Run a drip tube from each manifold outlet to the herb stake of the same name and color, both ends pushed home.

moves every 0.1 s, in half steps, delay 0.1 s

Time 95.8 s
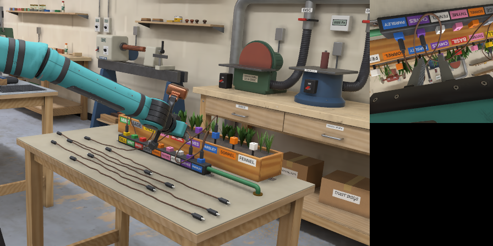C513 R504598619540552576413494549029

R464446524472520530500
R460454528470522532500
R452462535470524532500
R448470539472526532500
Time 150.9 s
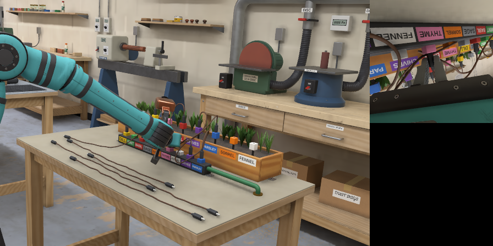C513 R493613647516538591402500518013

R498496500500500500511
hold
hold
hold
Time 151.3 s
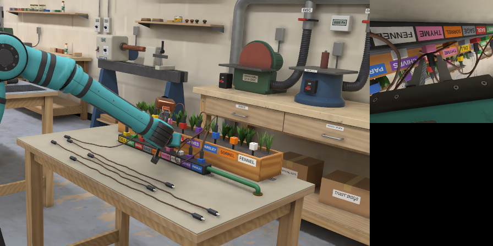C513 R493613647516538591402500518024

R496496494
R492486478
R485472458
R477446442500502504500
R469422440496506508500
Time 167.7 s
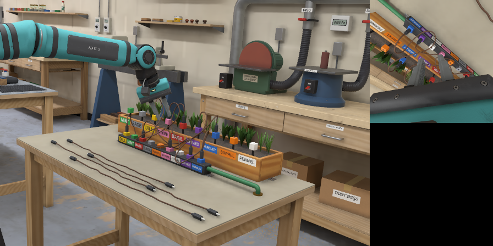C513 R487582617536591522408539493028

R511518404462468506500
R511520406460468506500
R511524408460468506500
R509528410460470506500
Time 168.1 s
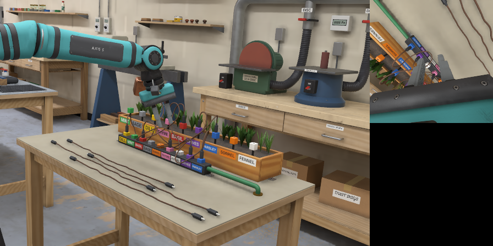C513 R489586601530595508410531468028

R511536412460470506500
R509544416460470506500
R507560428460468506500
R505578442462468506500
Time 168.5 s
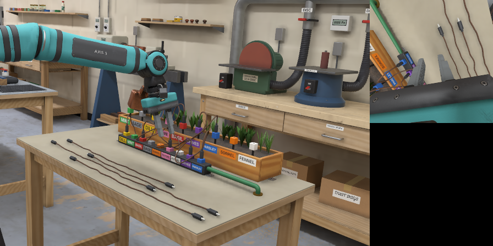C513 R491591587526596492417518447028

R503598458466472506500
R502610470474480504500
R500606482484488502500
R498590490492494502500
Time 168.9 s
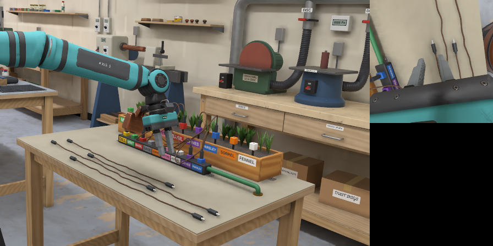C513 R492606579525594477427503432028

R498558494
R498528498
hold
hold
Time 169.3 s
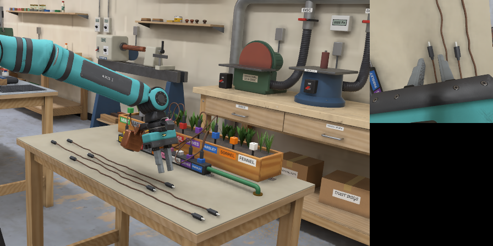C513 R492619577525593474429500430028

R498498500
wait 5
R504512492
R512528486
R516544484
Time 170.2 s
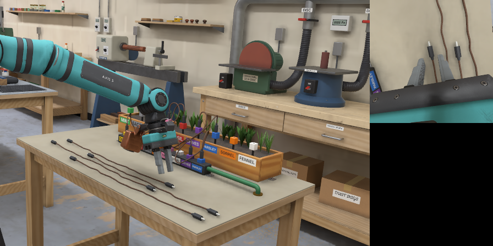C513 R492619577525593475429500430028

R512548486
R506542492
R500530496
R500516498
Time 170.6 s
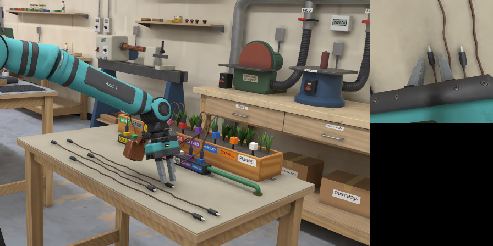C513 R495627575525593474429499430028

hold
hold
R498498500500502498471
hold
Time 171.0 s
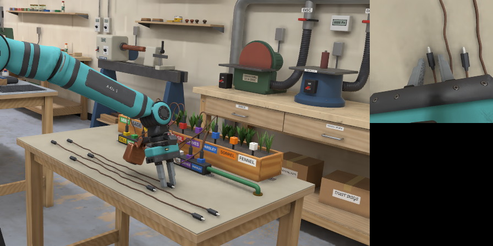C513 R495629575525593475429500430029

hold
R498498500500500500500
hold
hold
R498478498
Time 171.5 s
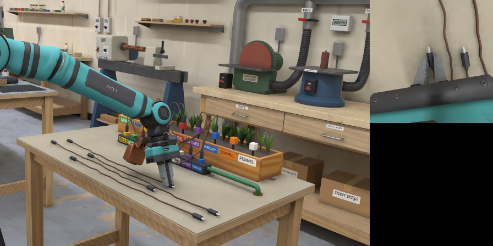C513 R495629575525593474428500430013

R498456500502500500500
R498432500512506502500
R498424502522512504500
R498428502532520506500
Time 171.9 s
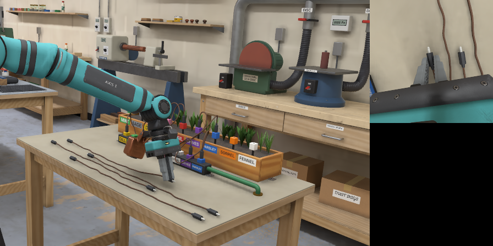C513 R495623575524594477427502431013

R498440504538524506500
R498448504542524505500
R498452504542524505500
R498454504544524507500
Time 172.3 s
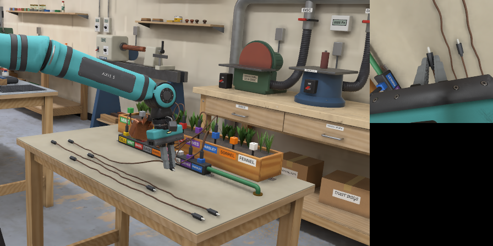C513 R495613576519598495419513443013

R498456506544526507500
R498456506544526507500
R498456508542526505500
R498452510542526505500
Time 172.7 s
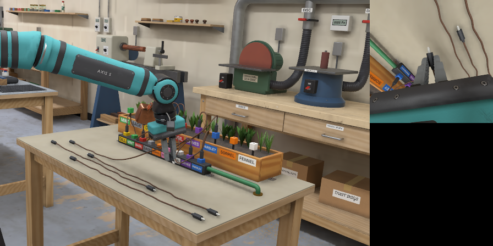C513 R495606577515597517411521460013

R500446514542526505500
R500430522544524505500
R500418536544524505500
R501418554544524507500
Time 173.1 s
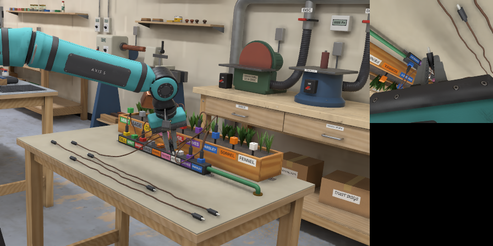C513 R495597579516591538405525479013

R501428574542526507500
R503446590542526507500
R503462600544526505500
R503478604544524505500
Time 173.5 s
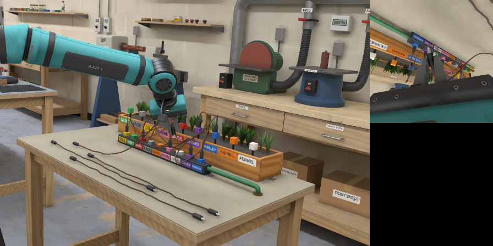C513 R496586592519581556403523500013

R503490606544526505500
R503502608544526505500
R503512606544526505500
R501530602544524505500
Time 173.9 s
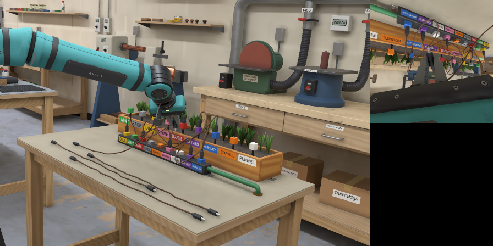C513 R497585609526566571403517519013

R501548592544524505500
R503568576542524505500
R505582558540524506500
R513586554532520506500
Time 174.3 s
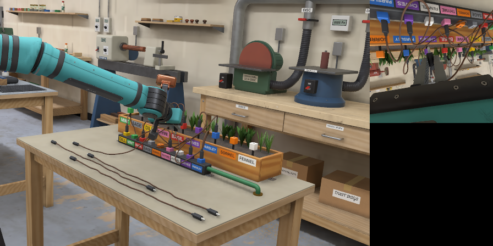C513 R498593624534548581407507535013

R521578558522516504500
R523558560
R521538554506504500500
R512518536
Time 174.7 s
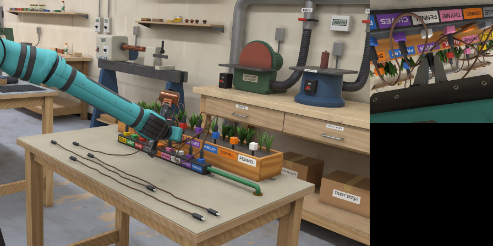C513 R502605634540539583410500543013

hold
hold
hold
hold
